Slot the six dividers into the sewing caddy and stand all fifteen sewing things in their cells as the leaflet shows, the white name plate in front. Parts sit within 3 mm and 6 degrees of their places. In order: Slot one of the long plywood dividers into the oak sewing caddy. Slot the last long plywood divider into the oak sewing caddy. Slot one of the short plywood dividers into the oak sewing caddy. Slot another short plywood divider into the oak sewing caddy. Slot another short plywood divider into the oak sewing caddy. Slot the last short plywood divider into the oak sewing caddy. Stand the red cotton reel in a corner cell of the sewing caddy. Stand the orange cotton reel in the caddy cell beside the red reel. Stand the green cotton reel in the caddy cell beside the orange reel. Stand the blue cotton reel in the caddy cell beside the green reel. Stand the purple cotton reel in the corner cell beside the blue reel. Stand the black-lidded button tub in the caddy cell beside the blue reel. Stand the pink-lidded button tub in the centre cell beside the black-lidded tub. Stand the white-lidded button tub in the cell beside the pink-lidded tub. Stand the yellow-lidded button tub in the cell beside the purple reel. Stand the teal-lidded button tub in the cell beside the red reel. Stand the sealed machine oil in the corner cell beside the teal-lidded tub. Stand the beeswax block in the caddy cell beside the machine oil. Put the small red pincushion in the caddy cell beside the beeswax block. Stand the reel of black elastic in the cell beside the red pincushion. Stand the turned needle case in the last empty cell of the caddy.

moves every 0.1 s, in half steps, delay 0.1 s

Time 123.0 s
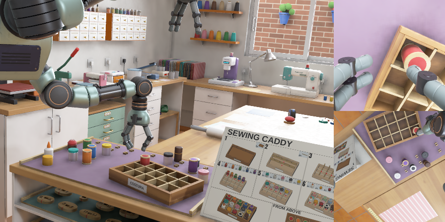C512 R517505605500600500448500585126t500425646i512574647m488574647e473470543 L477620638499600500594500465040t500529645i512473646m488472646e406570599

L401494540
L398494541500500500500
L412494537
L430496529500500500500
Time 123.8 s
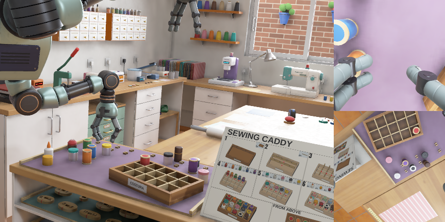C512 R517505606500600500448500585126t500425646i512574647m488574647e473471543 L448618650500600500594500465040t500529645i512472646m488472646e381576609

hold
hold
B500499499
B502495489
B505487472
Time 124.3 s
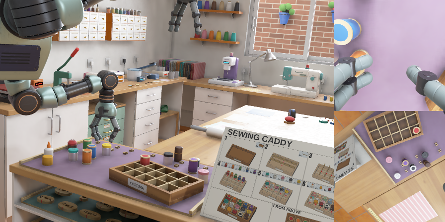C512 R517505605500600500448500585126t500425646i512574647m488574647e473471543 L448618650500600500594500465040t500529645i512472646m488472646e381576609

B508478455
B509474448
B508476453
B506484467
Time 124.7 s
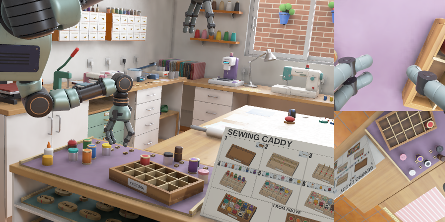C512 R534505582500600500459500591126t500425646i512574647m488574647e483471523 L471618635500600500588500453040t500529645i512472646m488472646e401576601

hold
hold
L486502515
hold
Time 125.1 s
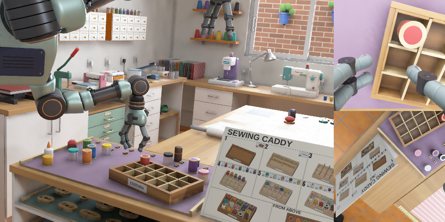C512 R540505572499600500463499593126t500425646i512574647m488574647e484470520 L478618628499600500586501449040t500529645i512472646m488472646e404576600

hold
hold
hold
hold
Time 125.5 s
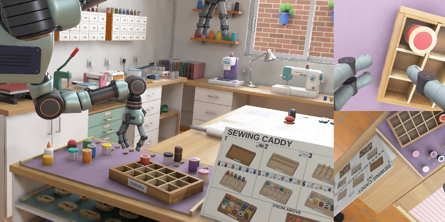C512 R538505574500600500463500593126t500425646i512574647m488574647e484471520 L477618630500600500586500450040t500529645i512472646m488472646e405576600

hold
hold
L480500507500502500500t500502500i500497500m500497500
L466500512500504500500t500503500
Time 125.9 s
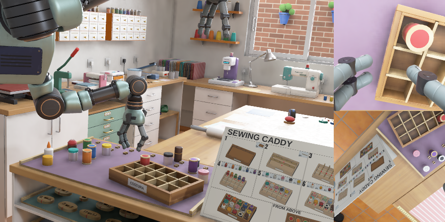C512 R538505574500600500463500593126t500425646i512574647m488574647e484470520 L477618630500600500586500450040t500529645i512472646m488472646e404576600

L443502520500510500500
L426504528500518500500
L417504532500522500500
L419504532500524500500
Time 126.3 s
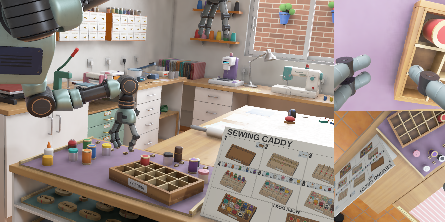C512 R539505574500600500463500593126t500425646i512574647m488574647e484471520 L467619634500600500583500444045t500532645i512470646m488470647e393575607

L424504530500524500500
L429504527500522500500
L433504526500520500500
L436504524500520500500
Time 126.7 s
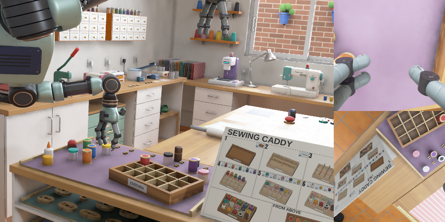C512 R538505574500600500463500593126t500425646i512574647m488574647e484471520 L451621641500600500572500431046t500532645i512470646m488470647e375569618

L438506525500518500500
L441508522500516500500
L445510519500510500500
L454510517498506499500
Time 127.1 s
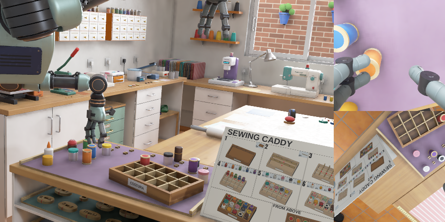C512 R538505574500600500463500593126t500425646i512574647m488574647e484471520 L438622646500600500562500422046t500532645i512470646m488469647e361557628

L466512512
L478514506
L489510501
L496502499
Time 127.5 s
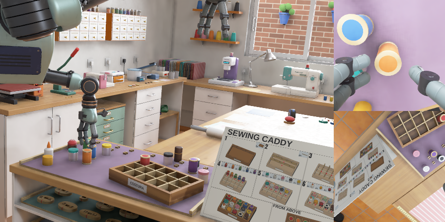C512 R538505574500600500463500593126t500425646i512574647m488574647e484471520 L431626649500600499560499420046t500532645i512470646m488469647e355549632

hold
hold
hold
L499510496502500499500
L502522494
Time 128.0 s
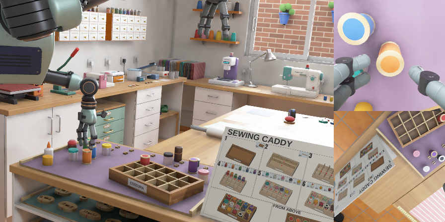C512 R538505574500600500463500593126t500425646i512574647m488574647e484471520 L431626649500600499560499420046t500532645i512470646m488469647e355549632

L500526494
L499524496t500497500i500504500m500504500
L499520498t500496500m500505500
L499512498i500505500
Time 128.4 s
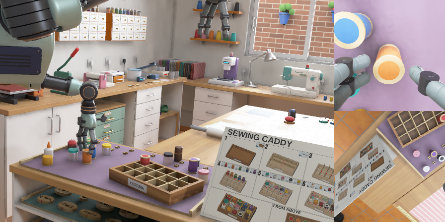C512 R538505574500600500463500593126t500425646i512574647m488574647e484471520 L431631649500600500560500420045t500532645i512470646m488470647e356554628

L499504498t500496500i500504500m500505500
Lt500496500i500504500m500505500
Lt500496500i500504500m500505500
Lt500496500i500504500m500505500
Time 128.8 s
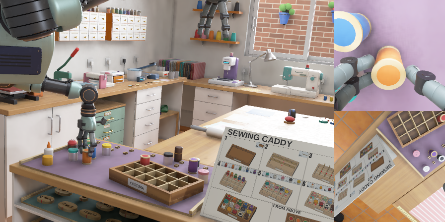C512 R538505574500600500463500593126t500425646i512574647m488574647e484471520 L431633649500600500560500420033t500526645i512476646m488477647e356556626

Lt500498500i500501500m500501500
L499498498t500493498i500504499m500505498
L499496498t500488496i500508497m500508497
L499486498t500487496i500509497m500510497
L503474497t500487496i500510497m500510497
